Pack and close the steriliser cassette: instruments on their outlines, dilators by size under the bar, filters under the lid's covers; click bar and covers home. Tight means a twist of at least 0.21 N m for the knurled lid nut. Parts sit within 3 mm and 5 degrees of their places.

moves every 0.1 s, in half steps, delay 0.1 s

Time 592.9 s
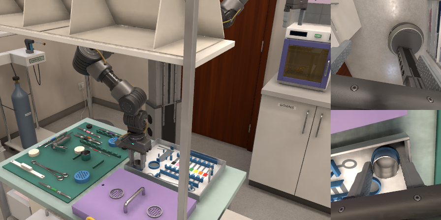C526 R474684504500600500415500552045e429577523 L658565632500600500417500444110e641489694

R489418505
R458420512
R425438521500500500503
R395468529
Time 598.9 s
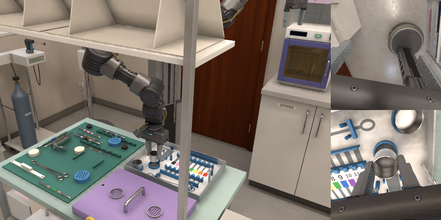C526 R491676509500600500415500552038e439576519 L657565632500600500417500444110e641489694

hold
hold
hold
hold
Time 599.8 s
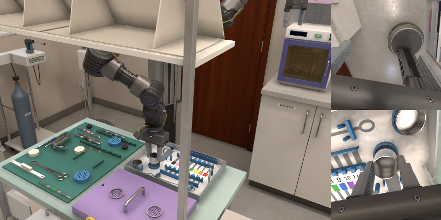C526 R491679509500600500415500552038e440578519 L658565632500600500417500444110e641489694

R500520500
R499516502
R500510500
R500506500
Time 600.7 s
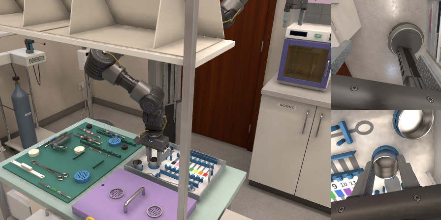C526 R491684509500600500415500552038e441580519 L658565632500600500417500444110e641489694

hold
hold
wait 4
R499484502
R499464502
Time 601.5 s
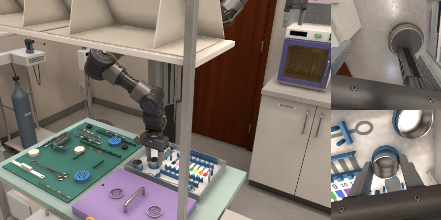C526 R491684509500600500415500553045e441580519 L658565632500600500417500444110e641489694

R497436501
R491420503e476450500
R462420513500498500500e450448512
R430436524
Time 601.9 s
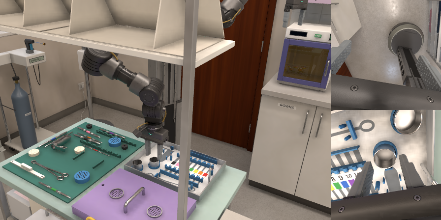C526 R490674509500600500415500553045e438575519 L658565632500600500417500444110e641489694

R400464533502496501500
R386488538
R381502539500496500500
R383504539
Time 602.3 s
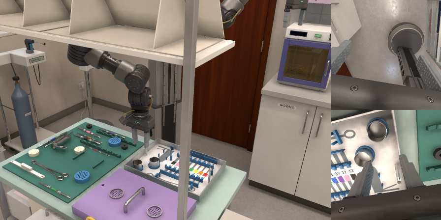C526 R474665515500600500414500551045e422569527 L658565632500600500417500444110e641489694

R383502539500496500500
R386502538
R385502540502496501500
R382504540
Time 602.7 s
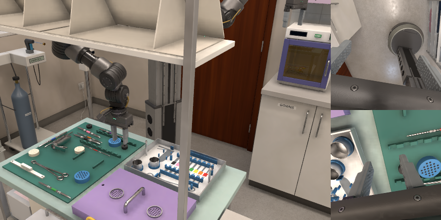C526 R452666522500600500413500549045e403566542 L658565632500600500417500444110e641489694

R381504539500498500500
R381504539500498500500
R383502539500496500500e444476595
R383502539e453478594
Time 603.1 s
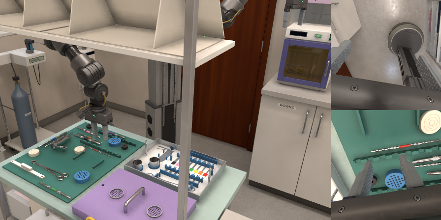C526 R430667529500600500412500548045e390562559 L657565632500600500417500444110e641489694

R386502538500496500500e460480589
R383502539e469476581
R383504539499496502500e475478575
R383504539e481480567
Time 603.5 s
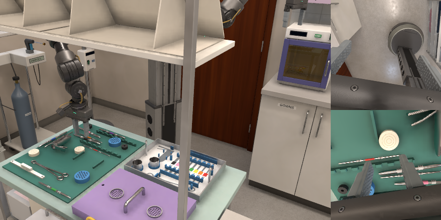C526 R408667537500600501411500546045e383558576 L658565632500600500417500444110e641489694

R393502536500498500500e486484556
R406500530500498500500e490486542
R431502523e494492530
R453502516
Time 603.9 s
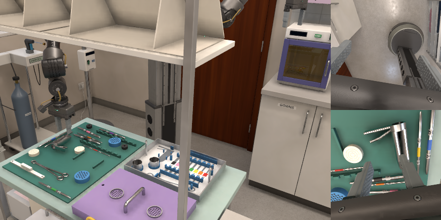C526 R388668544500600500410500544045e380555587 L657565632500600500417500444110e641489694

R474500509
hold
hold
hold
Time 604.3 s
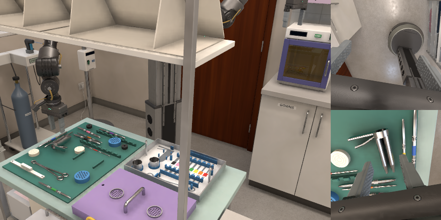C526 R381668546500600500410500544045e379554589 L657565632500600500417500444110e641490694

R503512502
R507526507
R509544511
R508556513500502500500
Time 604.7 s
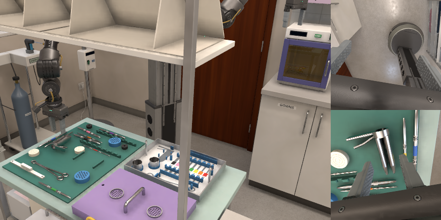C526 R382671547500600500410500544045e379555588 L658565632500600500417500444110e641490694

R506564512
R503562507e505536475 Le500498500
R502550501
R500536500
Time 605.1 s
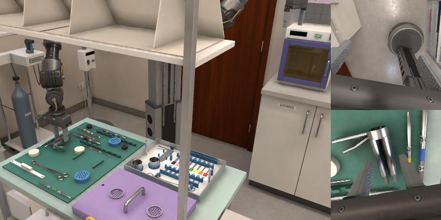C526 R383683549500600500411500545045e380560584 L657565632500600500417500444110e641489694

R501518503
R502506501
hold
R500500500500500500477
